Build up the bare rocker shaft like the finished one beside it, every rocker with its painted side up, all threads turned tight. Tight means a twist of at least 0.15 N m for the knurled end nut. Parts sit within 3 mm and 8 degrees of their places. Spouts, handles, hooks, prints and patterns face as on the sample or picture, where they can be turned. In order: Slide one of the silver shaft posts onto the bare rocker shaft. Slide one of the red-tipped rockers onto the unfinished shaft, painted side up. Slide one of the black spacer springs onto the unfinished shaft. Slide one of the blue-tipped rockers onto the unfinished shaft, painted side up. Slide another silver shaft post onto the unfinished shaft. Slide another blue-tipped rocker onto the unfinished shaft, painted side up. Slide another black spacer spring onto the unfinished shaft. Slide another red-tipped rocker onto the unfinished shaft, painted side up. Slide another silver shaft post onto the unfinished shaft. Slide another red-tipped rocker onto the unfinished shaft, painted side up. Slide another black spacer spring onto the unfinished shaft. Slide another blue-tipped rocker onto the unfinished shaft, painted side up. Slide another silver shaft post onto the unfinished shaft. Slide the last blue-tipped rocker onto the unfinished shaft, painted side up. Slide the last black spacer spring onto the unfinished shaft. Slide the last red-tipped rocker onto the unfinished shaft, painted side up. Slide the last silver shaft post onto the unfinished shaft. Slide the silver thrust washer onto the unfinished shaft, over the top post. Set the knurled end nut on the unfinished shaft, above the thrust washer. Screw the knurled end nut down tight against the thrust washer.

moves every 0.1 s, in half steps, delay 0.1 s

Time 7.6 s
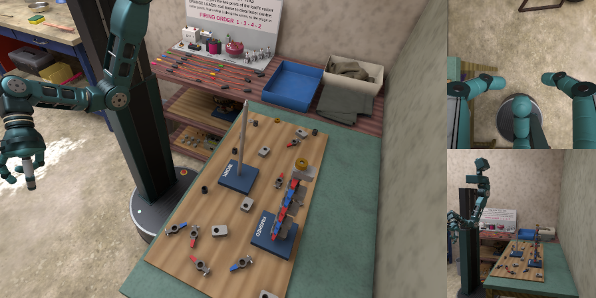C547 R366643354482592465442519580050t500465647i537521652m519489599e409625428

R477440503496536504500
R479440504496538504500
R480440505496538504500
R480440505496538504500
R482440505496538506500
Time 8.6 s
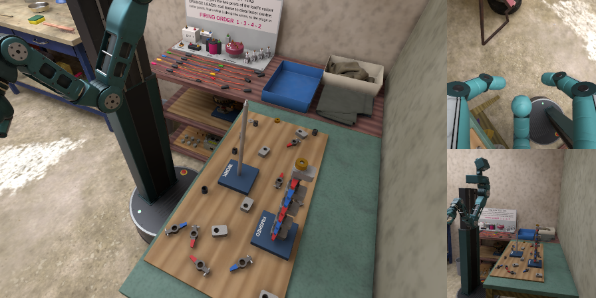C547 R355613357455587479501524597050t500465647i537521652m519489599e406619418

hold
R494476505502516504500
R487450509501532506500
R485440510498536505500
R484442513496536506500
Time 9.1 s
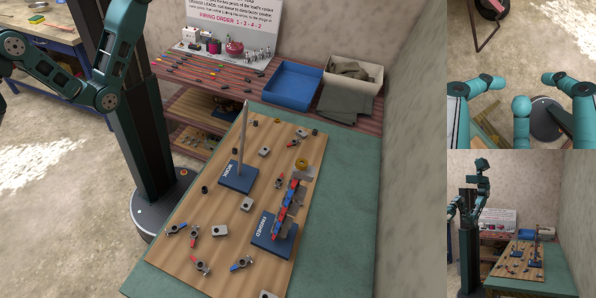C547 R353606359450586486515524596049t500465647i537521652m519489599e406617414

R484440517499538507500
R484440522500538509500
R481442525500538509500
R483446529502536508500
R487456527501528506500
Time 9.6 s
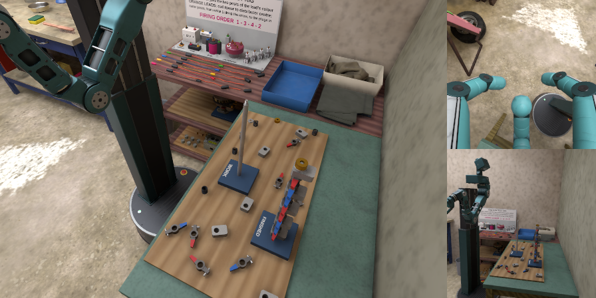C547 R348590365443582504545527585049t500465647i537521652m519489599e404608403

R488470522502520504500
R493486513502510504500
R498494505501504502500
hold
R502500499
